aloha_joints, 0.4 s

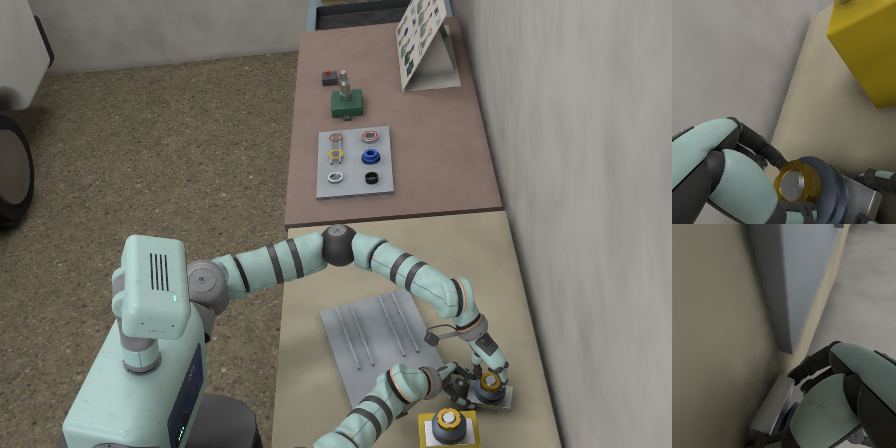R joints 96 4 -84 51 43 -36 9, 650 199 10, 79 -7 -60, 9 100 0, 34, tips 13 8 105, 13 70 105, 6 38 53. L joints 87 54 -67 70 104 -63 20, 682 195 60, 0 0 -100, -85 52 0, 22, tips 14 -16 104, 12 -63 105, 5 -36 54. Torso joints 196. Base. Camera 701 -788 1383, -21 72 -66, 98 18 -12
[1.516, 0.948, -1.173, 1.224, 1.809, -1.096, 0.354, 0.27, 0.014, -0.016, 0.104, 0.012, -0.063, 0.105, 0.005, -0.036, 0.054, 1.676, 0.070, -1.473, 0.899, 0.759, -0.626, 0.161, 0.42, 0.013, 0.008, 0.105, 0.013, 0.070, 0.105, 0.006, 0.038, 0.053, 0.196, 0.000, 0.000, 0.000]

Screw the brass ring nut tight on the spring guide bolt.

[1.529, 0.711, -0.938, 0.664, 2.312, -1.570, -0.578, 0.09, 0.013, -0.033, 0.101, 0.015, -0.043, 0.101, 0.005, -0.037, 0.053, 1.675, 0.073, -1.473, 0.902, 0.755, -0.626, 0.163, 0.23, 0.015, 0.038, 0.098, 0.016, 0.040, 0.098, 0.006, 0.038, 0.053, 0.196, 0.000, 0.000, 0.000]
